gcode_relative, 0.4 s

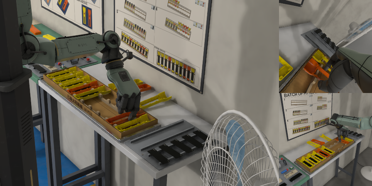R 296 -260 35, -9 7 -99, -52 -86 -1, 23, tips 20 27 148, 20 83 150, 8 54 76, -14 52 68. Base. Camera -1048 -806 870, 83 31 -46, 36 -93 2

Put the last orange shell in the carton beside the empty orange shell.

G91 G1 X20.9 Y5.1 Z30.9 A-0.2 B-0.4 C16.3 S22.4
M100 (thumb) -1.1 0.9 0.0
M100 (index) 0.0 1.5 0.0
M100 (middle) 0.0 -1.9 10.3
M100 (ring) 0.0 -3.5 9.4
